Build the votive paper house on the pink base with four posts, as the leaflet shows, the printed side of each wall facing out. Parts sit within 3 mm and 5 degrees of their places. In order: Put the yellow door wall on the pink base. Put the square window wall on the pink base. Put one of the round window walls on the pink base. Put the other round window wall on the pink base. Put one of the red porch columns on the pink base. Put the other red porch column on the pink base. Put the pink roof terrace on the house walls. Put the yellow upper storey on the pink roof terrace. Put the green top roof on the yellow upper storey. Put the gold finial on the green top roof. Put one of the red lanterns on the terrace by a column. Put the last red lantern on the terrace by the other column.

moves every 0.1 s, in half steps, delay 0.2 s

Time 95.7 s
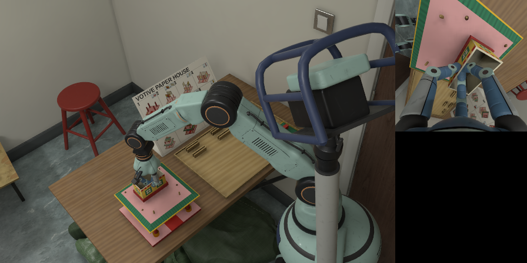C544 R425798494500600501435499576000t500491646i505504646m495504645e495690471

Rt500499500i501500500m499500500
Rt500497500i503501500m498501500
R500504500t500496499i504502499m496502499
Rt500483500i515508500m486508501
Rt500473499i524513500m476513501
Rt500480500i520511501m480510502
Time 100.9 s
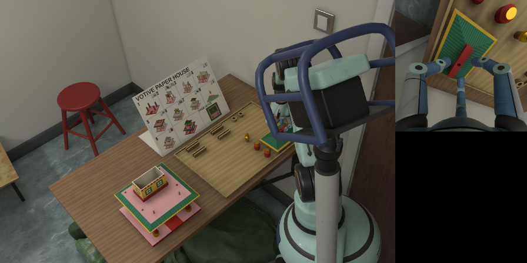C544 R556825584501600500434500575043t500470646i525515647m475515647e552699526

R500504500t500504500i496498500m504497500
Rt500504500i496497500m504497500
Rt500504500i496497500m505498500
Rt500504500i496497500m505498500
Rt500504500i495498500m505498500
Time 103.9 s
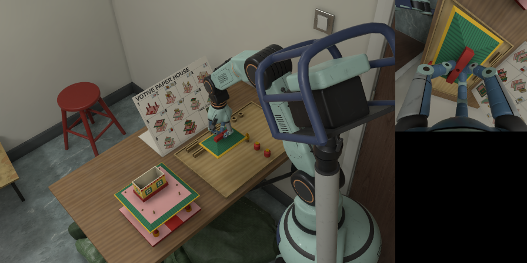C544 R487788541501600501434500575008t500481646i505507643m495507644e526673484

R411476445
R408478443
R408480443
R408480443
R410482443
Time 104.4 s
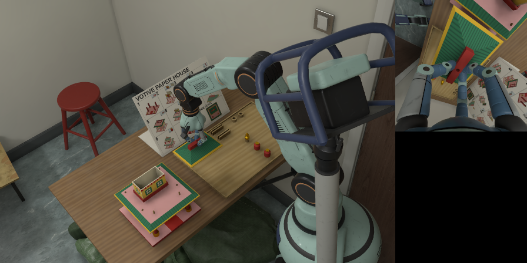C544 R462781526501600501434500575008t500481646i505507643m495507644e518675478

R408482443
R408484443500500500500
R408486443
R411488445498500501500
R417492448
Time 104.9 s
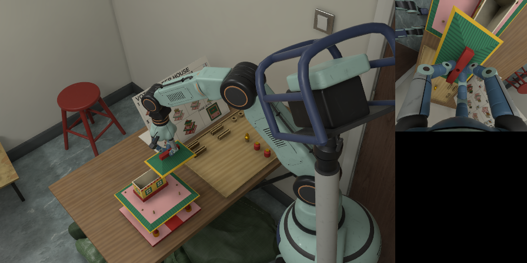C544 R437776511502600501434501575008t500481646i505507643m495507644e506681474

R438502461
R458512472
R479522487
R495528498
R501520502
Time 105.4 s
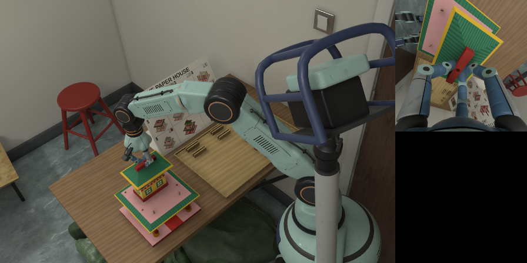C544 R420776500502600500434501575008t500481646i505507643m495507644e496689472

hold
hold
hold
R503506501500502496500
R503512501501502491500
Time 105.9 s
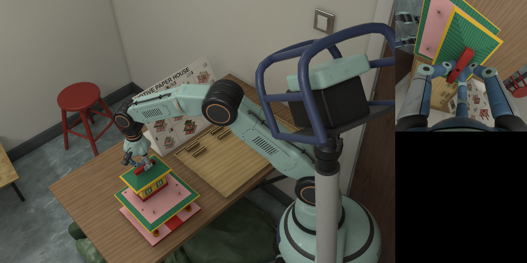C544 R420780500501600500434501575008t500481646i505507643m495507644e496690472

R500514500
R498512501501500497500
R500510500
R502514499
R500516500
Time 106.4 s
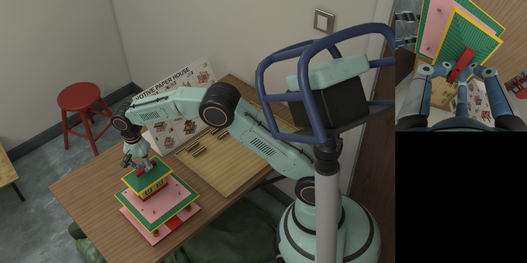C544 R420783500506600500434503575008t500481646i505507643m495507644e493693473

R500514500
hold
hold
R500500500
hold
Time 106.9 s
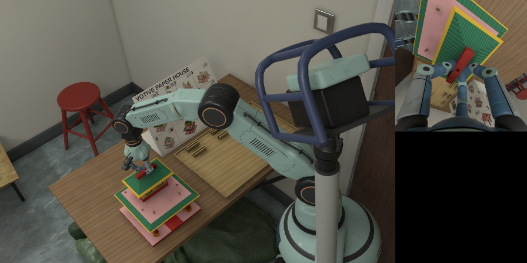C544 R420786500506600500434503575008t500481646i505507643m495507644e493693473

Rt500521489i480486484m520485483
Rt500507497i493495495m508495495
Rt500499500i501500500m499500500
Rt500497500i503501500m497501500
Rt500495500i504502500m496502500
Rt500488500i514506501m485506501
Ri516507502m483507502
Rt500497500i513505502m487505502
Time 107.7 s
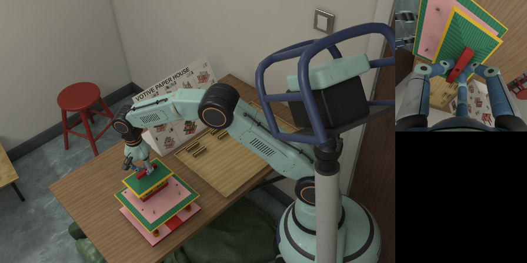C544 R420786500506600500434504575022t500473646i511510644m489510644e493693473

Rt500502500
Ri503500501m497500501
R500498500i502500501
R500484500
R502470504
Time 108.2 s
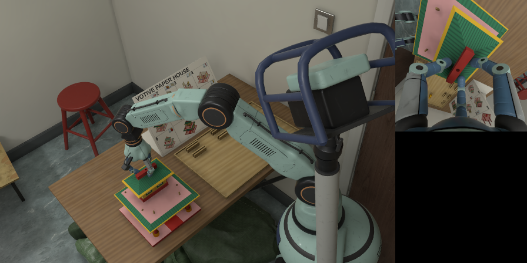C544 R420786500506600500434503575042t500470646i524514646m475514647e493693473

R512462519
R527462538
R546476561
R561494581
R567506586
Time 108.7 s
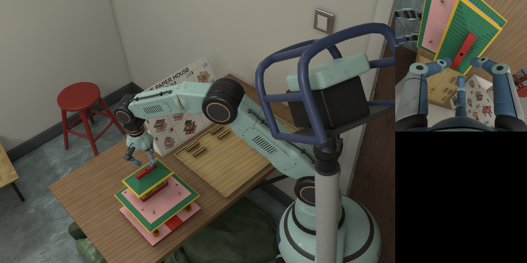C544 R426777508505600500434503575042t500470646i525515647m475514647e498689475

R569514586500500500500
R568518584501500502500
R570522581
R572522578500500500500
R576524576
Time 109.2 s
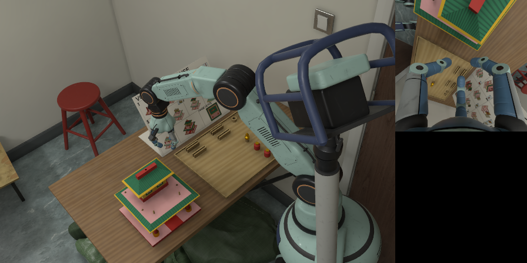C544 R445781531504600500434503575042t500470646i525515647m475514647e507685485

R578528575501500502500
R578530571
R581532568
R581534563501498502500
R584536560
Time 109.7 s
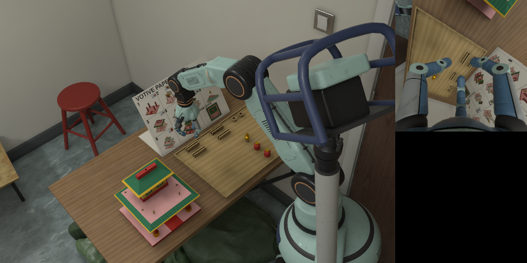C544 R468790553503600500434502575042t500470646i525515647m475514647e515685494

R586538559
R587542556
R586540553501500502500
R587542550
R588544547
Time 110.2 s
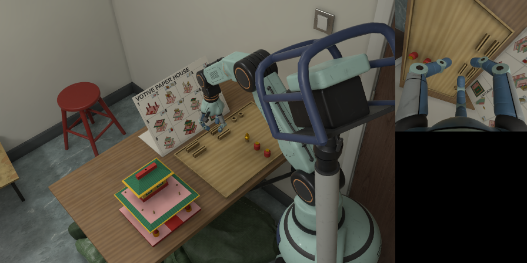C544 R490800567501600499434501575042t500470646i525515647m475514647e523688504

R587548546
R586552544
R577556539501500502500
R568558532
R541550519
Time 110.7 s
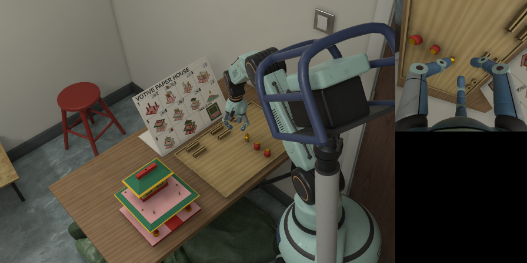C544 R513814579500600499434500575042t500470646i525515647m475514647e531695516

R517538508
R505520502
hold
hold
hold
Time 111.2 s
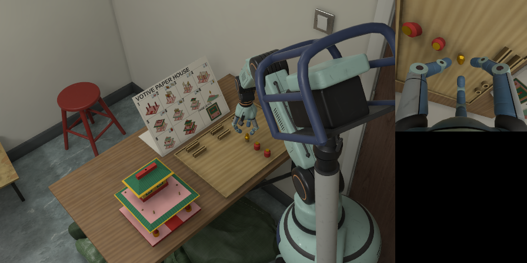C544 R519822581500600500434500575042t500470646i525515647m475514647e533699521

R500514500
R501528502502500499500
R499538503
R499540503
R500538500
R500530500
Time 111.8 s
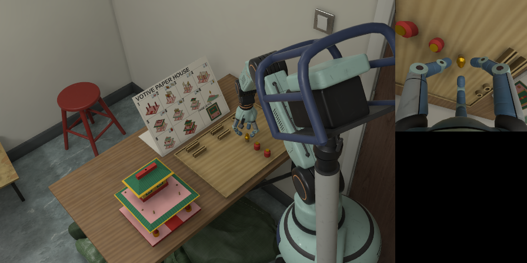C544 R519828582500600500434500575042t500470646i525515647m475514647e532704524

R500518500
hold
hold
hold
Rt500511500i490494500m511494500
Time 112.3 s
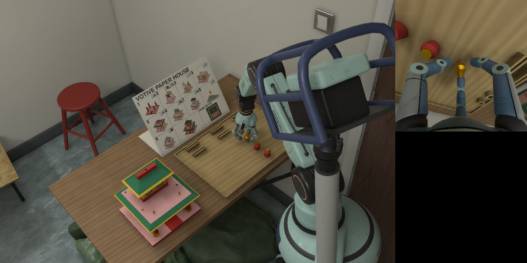C544 R519834582500600501434500575042t500470646i525515647m475514647e532707525

hold
Rt500511500i491495500m507496500
Rt500507497i490494495m510494495
Rt500503500i498499499m502499499
Rt500507497i490494495m511494495
Rt500516492i479488488m521488488
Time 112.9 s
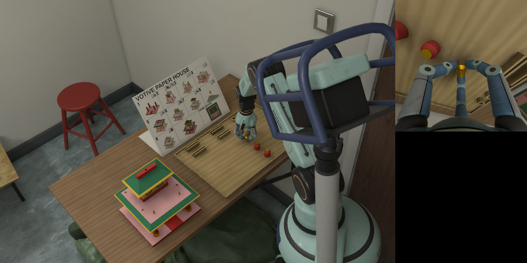C544 R519833582500600501434500575018t500483646i515508646m485508646e532707525

Rt500523487i472484480m529484480
R500492500t500520488i475486482m526485482
R500478500t500518490i477487484m524487484
R493456494t500517491i478488486m522487486
R482436484t500516491
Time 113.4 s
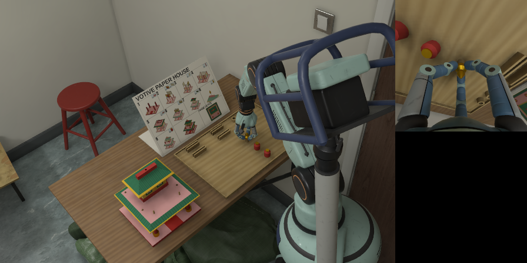C544 R519832582500600501434500575016t500484645i514508645m487508646e532705524

R466428471m521487486
R449428457t500516492i479488487
R439432448m521488486
R432436442
R429442441
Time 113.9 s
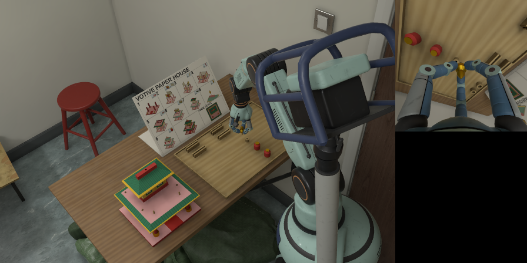C544 R510815574500600501434499575016t500484646i514508646m486508646e529691512

R428444439i480489488m521488487
R426446438
R426446438
R425450436t500515492m520488488
R427452436
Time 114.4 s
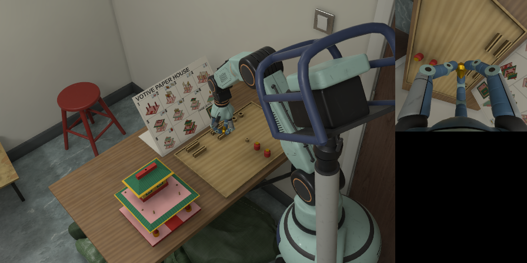C544 R490799558500600501434499575016t500484646i514508646m486508646e523682497

R425454436i481490488
R425456436
R422458435
R422460433497500499500
R422464433
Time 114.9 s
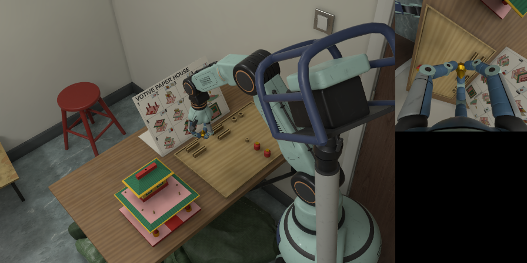C544 R469786540501600501434500575016t500484646i514508646m486508646e519677485

R421466432
R421470432
R419472432
R418474431
R418476431
